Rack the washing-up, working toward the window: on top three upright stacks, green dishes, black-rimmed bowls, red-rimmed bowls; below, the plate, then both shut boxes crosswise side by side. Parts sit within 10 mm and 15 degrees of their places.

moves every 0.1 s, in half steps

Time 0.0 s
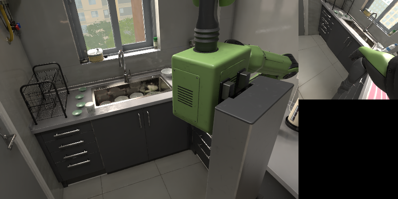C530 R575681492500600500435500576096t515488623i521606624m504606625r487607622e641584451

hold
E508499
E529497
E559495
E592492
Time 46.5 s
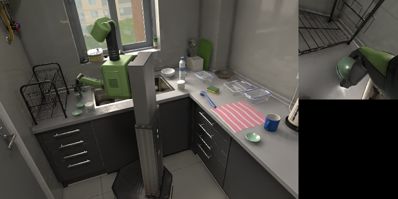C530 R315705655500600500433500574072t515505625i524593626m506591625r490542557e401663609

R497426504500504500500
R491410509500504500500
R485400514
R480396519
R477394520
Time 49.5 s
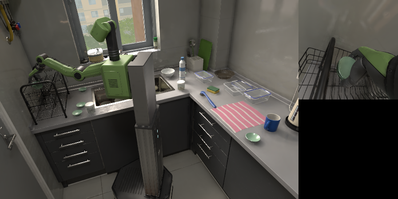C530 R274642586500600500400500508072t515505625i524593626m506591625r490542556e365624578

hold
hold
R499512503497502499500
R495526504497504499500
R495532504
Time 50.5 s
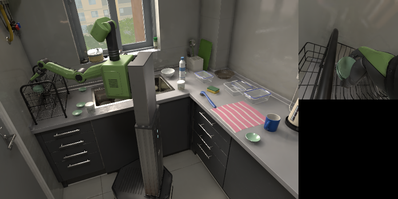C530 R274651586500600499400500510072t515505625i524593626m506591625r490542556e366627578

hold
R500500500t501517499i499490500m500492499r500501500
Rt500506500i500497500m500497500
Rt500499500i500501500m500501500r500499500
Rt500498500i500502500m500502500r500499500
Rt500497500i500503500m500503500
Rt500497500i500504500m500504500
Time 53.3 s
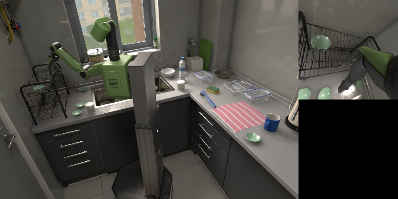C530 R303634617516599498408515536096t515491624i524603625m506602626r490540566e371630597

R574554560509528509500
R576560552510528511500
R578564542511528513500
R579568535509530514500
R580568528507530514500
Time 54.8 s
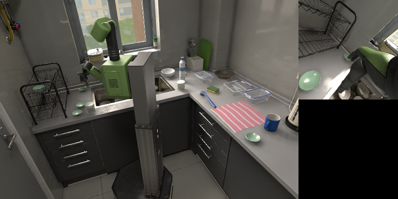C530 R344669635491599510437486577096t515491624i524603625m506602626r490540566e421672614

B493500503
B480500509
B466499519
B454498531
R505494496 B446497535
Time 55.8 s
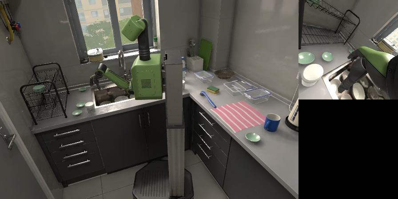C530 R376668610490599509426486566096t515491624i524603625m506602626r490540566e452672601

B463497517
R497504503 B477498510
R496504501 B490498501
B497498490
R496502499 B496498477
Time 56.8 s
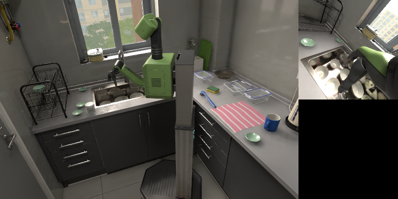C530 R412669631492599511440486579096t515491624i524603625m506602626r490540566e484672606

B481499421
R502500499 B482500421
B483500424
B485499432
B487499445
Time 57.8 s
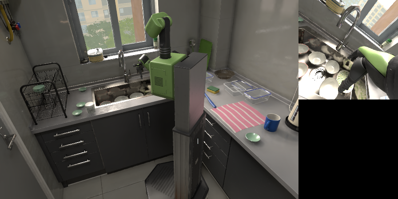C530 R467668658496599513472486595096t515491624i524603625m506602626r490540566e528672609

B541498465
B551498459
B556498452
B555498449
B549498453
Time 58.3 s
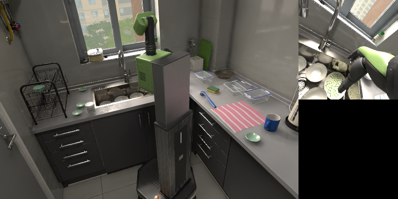C530 R475669686499599513491487599096t515491624i524603625m506602626r490540566e526672623

B539499463
B525500479
hold
R499496493
hold
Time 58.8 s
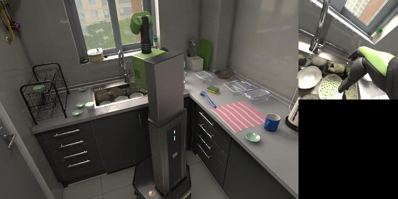C530 R477669693500599513496487599096t515491624i524603625m506602626r490540566e525672630

hold
R500502504500500500500
hold
hold
hold
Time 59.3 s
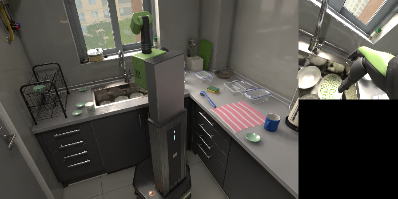C530 R478669693500599514497486599096t515491624i524603625m506602626r490540566e525672630

hold
hold
R500502500
R500512500e500512500
R500528500e500530500
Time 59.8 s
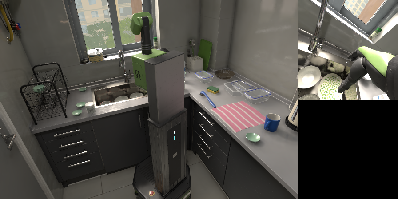C530 R478671693500599514497486599096t515491624i524603625m506602626r490540566e526673630

R500542500e500542500
R500548500e501544498
R498544499e501544498
R498532499e496536503
Re496518503
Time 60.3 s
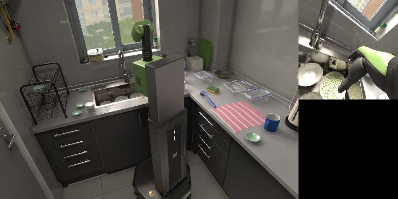C530 R478681693500599513497487599096t515491624i524603625m506602626r490540566e525684630

hold
hold
hold
hold
E498500
E481500
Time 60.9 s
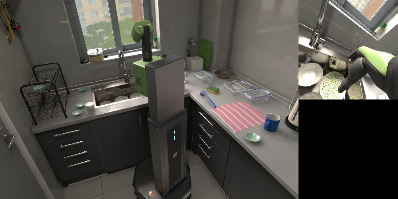C530 R478681694499599513497487599096t515491624i524603625m506602626r490540566e525684630

E452500
E419500
E398500
E397500
E419500
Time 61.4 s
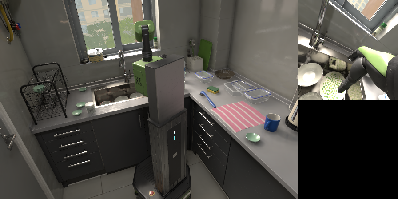C530 R478681694499599513497487599096t515491624i524603625m506602626r490540566e525684630

hold
hold
hold
hold
hold
hold
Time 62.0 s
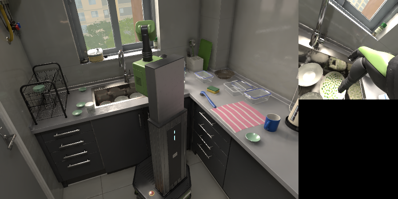C530 R478681694499599513497487599096t515491624i524603625m506602626r490540566e525684630

hold
R513502505500506498500t500507500i499493500m500494500
R525502512498512496500t500512500i499488500m500489500
R544504522495520494500t500511500i500489500m500489500
R561504530495526492500t500510500i500490500m500488500
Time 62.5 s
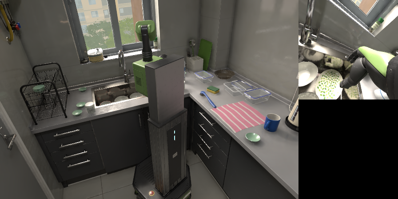C530 R485682697504599511507489599072t515503625i524590626m506591626r490540566e528682632

R574504535497530492500t500512500i500489500m500488500
R582506539497534492500t500512500i500489500m500488500
R586506540497536492500t500510500i500489500m500488500
R588504542497536490500t500509500i500488500m500488500
R590504542497534490500t500509500i500487500m500487500
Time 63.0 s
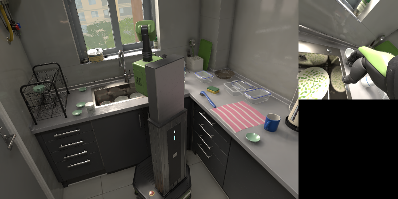C530 R507683707514599505537490593037t515520625i524572626m506571626r490540566e539675638

R592506542499534492500t500510500i500494500m500494500
R594506539501534492500t500503500
R596506539501534492500t500505499i500495499m500496499r500500499
R596508539501532494500t500503500i500497500m500498500r500500501
R596508541501532494500t500506499i500497499m500497499r500500499
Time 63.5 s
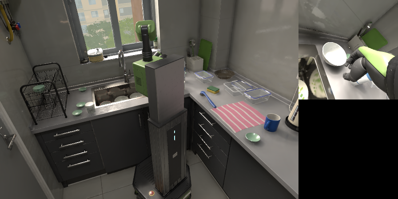C530 R533686718521598499563487577021t515528624i524564625m506564625r490540566e547666642

R594510541504530496500t501514496i499494498m500494497r500500498
R594514541506528497500t499500500i500501500m500501500r500500501
R592522542508526501500t500496501r500500501
R586530544511524505500i501503501
R571540548513520509500
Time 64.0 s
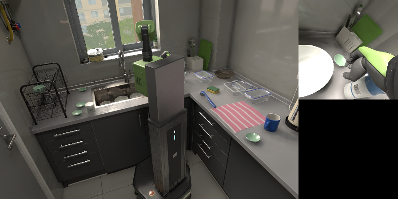C530 R557691730519598500580485558019t515530624i524564625m506565625r490540566e551659645

R552548545515514511500
R529544533513506511500
R512534523509502507500
R501518512
hold
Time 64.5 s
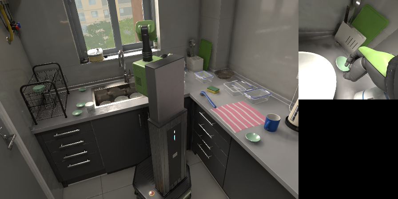C530 R563700737512599507584487553020t515530624i524564625m506565625r490540566e548658647

R498500500502500500500
hold
hold
R502512504500496500500
R507526507500494500500
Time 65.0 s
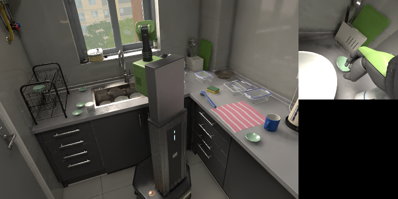C530 R563702738512599508583486554020t515530624i524564625m506565625r490540566e548658647

R513540511500490500500
R517546512500488500500
R515538511500488500500
R509524507500492500500
R504512504
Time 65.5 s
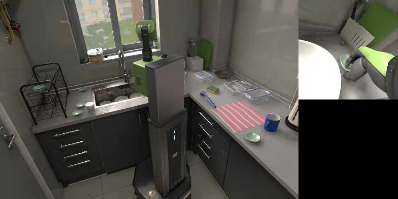C530 R567711741511599508578486561020t515530624i524564625m506565625r490540566e547659647

R500504502502498500500
hold
hold
Rt500504500i500496500m500496500
Rt500505500m500495500
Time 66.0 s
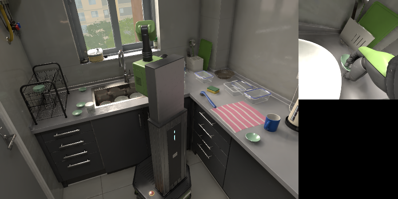C530 R567711741511599509578486561016t515531624i524562625m506563625r490540566e547659647

Ri500495500m500495500
Rt500504500i500495500m500495500
Rt500503500i500495500m500495500
Rt500503500i500495500m500495500
Rt499504500i499500500m500495500
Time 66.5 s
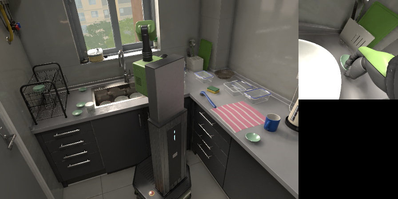C530 R567711741511599509578486561005t515536624i524556626m506556626r490540566e547659647

Rt500505499i499497499m500497499
Rt502518493i498491496m500492495r500500498
Rt504529485i497485493m499486491r500500497
Rt504532483i497484493m498484490r500500497
Ri496484493m498483491r500500497
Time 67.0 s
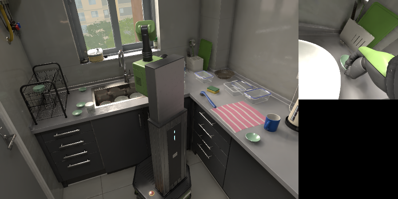C530 R567711741511599509578485561000t516539623i525554625m509554624r490540563e547659647

R498502500m497485492r500500497
R498494500498502500500r500500497
R500484500498504500500t507531484r500500497
R500472502498506500500
R498462502498506502500t505531484i500482492m504488493r500501498
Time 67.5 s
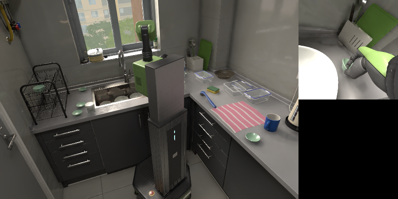C530 R567706741512599508579486559000t516540623i520555625m502550623r490540558e547658647

R494446503500508500500
R490430499500506500500t503529485i500480490m503490494r500501498
R471424493502502496500
R448428481503496494500t502528485r500501499
R427444471505490493500
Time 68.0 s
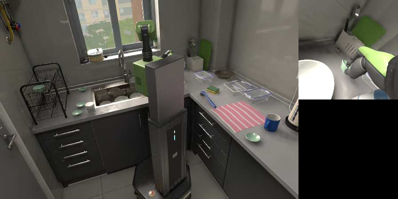C530 R558689739514598510579482558000t516541623i520556625m502551624r490542556e549656647

R416456466505484493500
R410468460505476493500t501528486r500501500
R408474458503472494500
R408482458504468496500
R410486458506466495500
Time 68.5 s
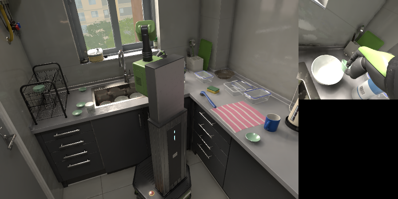C530 R535681728516597519562475574000t515541623i520556625m501551624r490543556e552662642

R414488460506464495500t500527486m504488493
R416490462504464498500
R418492461504466498500
R422494461504466498500
R426494463506464497500
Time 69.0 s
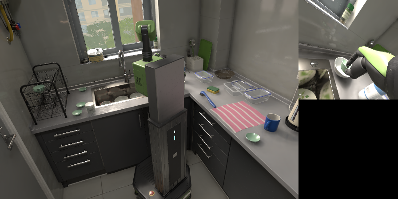C530 R514678718512595529535469588000t515541623i520556625m501551624r490543556e552669637

R426496463506464499500
R426494461506466499500t499527486i499479490
R424496461506466499500
R424496459506466499500
R426498459506466499500t499528486i497482492
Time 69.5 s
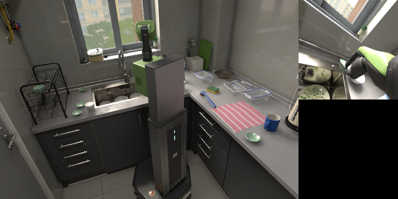C530 R494677708502593536505464593000t514540623i523554625m501552624r490543556e548676633

R428498461506468499500
R434498464506470501500
R449498473506478501500t501526487i502479490m504486492
R466500481504486502500
R483500490
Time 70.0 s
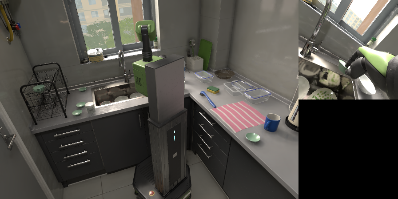C530 R481676701494591540486459590000t513540623i523553625m503553625r490543556e542683628

R494500497500498500500t499527486i497483492
Rt500528486i496485493
hold
hold
Ri500483491 B498500495
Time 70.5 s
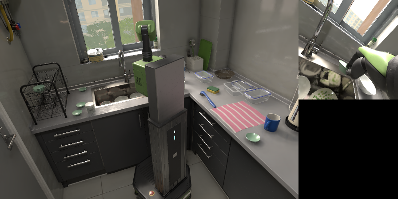C530 R481676701494591540486460590000t511540623i519553625m503553625r490543556e541683627

B495500487
B491500478
Rt504529486i496488494m502484490 B487500471
Rt506529486i495490495m502483489 B483500463
R502498498 B480501456
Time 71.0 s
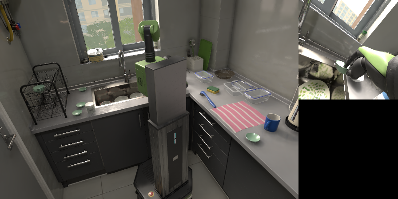C530 R504676696499591540497460591000t509540622i525550624m505555626r490543556e553683618

B478501449
Rt506522491i496492496m501486492r500500499 B475501443
R501498498t507519493i497493497m501487493 B473501438
R501498497m499488494 B471501432
Rt508518493m496490494 B469502427
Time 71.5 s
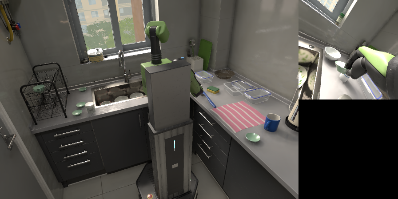C530 R551676678508591540519459589000t509541623i523550624m509555626r490543555e579683591

B468502423
R501498497t510519493i498492496m497488493 B467502421
B467502421
B467502420
Rt511519493i498490496m499487493 B468502421
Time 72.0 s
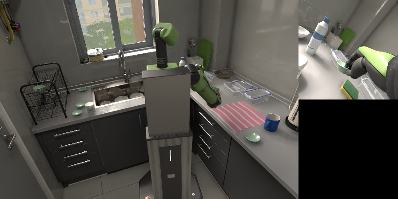C530 R600676640520591535545459580000t509541623i523552624m506555625r490543555e601683549

B469502423
Rt512519492i498489495 B471502427
B473502431
B474502437
B477502443
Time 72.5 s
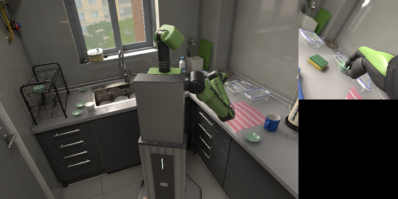C530 R632676596529591529564459565000t512539623i524552625m504554625r490543555e609683508

B480501451
R499500502 B483501459
Rt510521491i497488494 B486501466
B490501474
R499498502 B494501483
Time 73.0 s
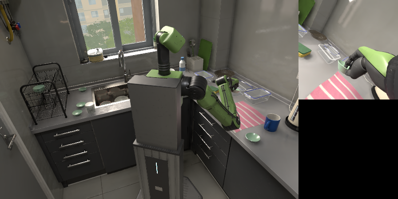C530 R643676572532591525572459556000t512539623i524552624m504554625r490543555e608683485

R500500504 B497501491
R500500504t511521491i496487494 B495501493
B486501489
B474501483
Rt511524489i495485493m501488493 B463501481
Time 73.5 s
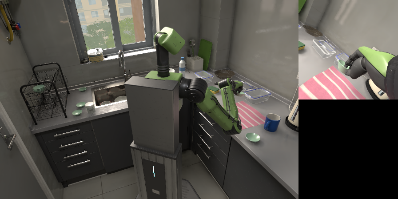C530 R645677558533592523575460552000t513539623i524553625m504553625r490543555e606683474

Rt511521491i496487494m501489494 B454501478
Rt509521491i498487494m500490494 B446501473
Rt503522490 B439501469
Rt500521491m499493496 B435502465
R497496495m499494496 B433502462
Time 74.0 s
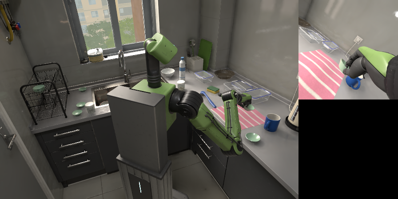C530 R641677517536592519580460544000t520540624i522553625m506550623r490543555e592683436

Rt500520491 B434502462
Rt499520491 B435502463
B439501464
B445501468
B453501471
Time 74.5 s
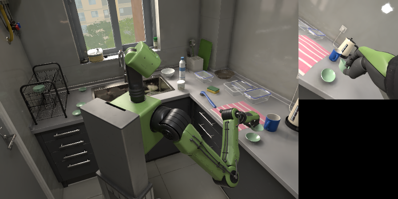C530 R629676463538591514586459531000t520539623i522553625m505551623r490543555e570683394

Rt498520491m501494497 B462500476
B471500484
R502502506 B482500490
hold
Rt497520491m499494497
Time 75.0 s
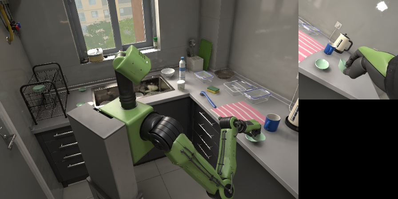C530 R623676449539591512587459527000t519540623i522553625m507551624r490543555e560683379

hold
hold
Rt496520492i498488495
hold
hold
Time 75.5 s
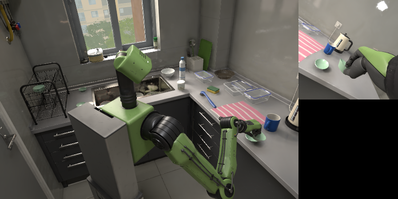C530 R624676449539591512587460527000t518540624i522553625m507552624r490543555e560683379

hold
hold
Rt496520491m499494497
R504502508500496498500
R509508520498490494500
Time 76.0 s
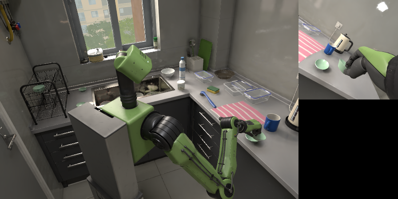C530 R625677450539591513586459529000t518540624i522553625m507552624r490543555e560683379

R516518535498482490500
R522526547499478488500t495520491
R527532557499474484500t496523489i498487494m499491495
R529536561499472480500t497526487i498485493m498490494
R529544561499472478500t498529485i497484492m498488493
